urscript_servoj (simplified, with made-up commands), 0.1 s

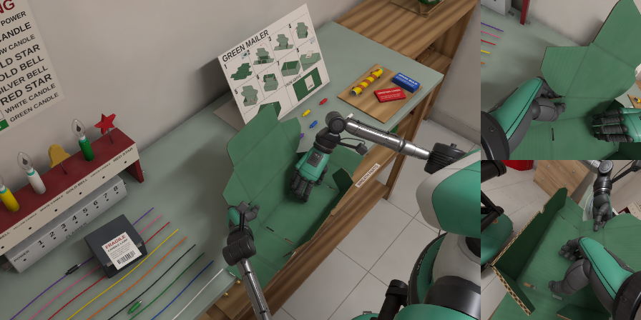R joints 28 44 -15 101 80 -88 -57, 463 -232 22, -1 -1 -100, 16 99 -1, 62, tips 15 8 124, 21 85 125, 4 86 125, -13 86 122, -28 87 109. L joints 45 22 -44 87 68 -47 55, 561 -66 59, -23 -87 -43, -95 11 29, 0, tips 16 -48 122, 20 -61 125, 4 -58 125, -12 -55 121, -27 -57 109. Torso joints 220. Base. Camera 221 587 1142, 33 -55 -76, -86 -51 0
right: servoj([0.4970, 0.7719, -0.2603, 1.7617, 1.4037, -1.5348, -1.0018])
right: rq_move(90)
right: set_thumb([0.015, 0.008, 0.124])
right: set_index([0.021, 0.085, 0.125])
right: set_middle([0.004, 0.086, 0.125])
right: set_ring([-0.013, 0.086, 0.122])
right: set_little([-0.028, 0.087, 0.109])
left: servoj([0.7939, 0.3885, -0.7685, 1.5099, 1.1931, -0.8254, 0.9626])
left: rq_move(255)
left: set_thumb([0.016, -0.048, 0.122])
left: set_index([0.020, -0.061, 0.125])
left: set_middle([0.004, -0.058, 0.125])
left: set_ring([-0.012, -0.055, 0.121])
left: set_little([-0.027, -0.057, 0.109])
set_torso([0.220])
set_base([0.000, 0.000, 0.0000])

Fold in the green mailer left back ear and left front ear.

right: servoj([0.4824, 0.7826, -0.2378, 1.7553, 1.3951, -1.5118, -0.9722])
right: rq_move(89)
right: set_thumb([0.015, 0.008, 0.125])
right: set_index([0.021, 0.085, 0.126])
right: set_little([-0.028, 0.088, 0.109])
left: servoj([0.8533, 0.3230, -0.7749, 1.3894, 1.2655, -0.8525, 0.8529])
left: set_thumb([0.019, -0.074, 0.107])
left: set_index([0.020, -0.045, 0.118])
left: set_middle([0.005, -0.050, 0.121])
left: set_ring([-0.012, -0.054, 0.120])
left: set_little([-0.027, -0.057, 0.108])
set_base([0.000, 0.000, 0.0001])
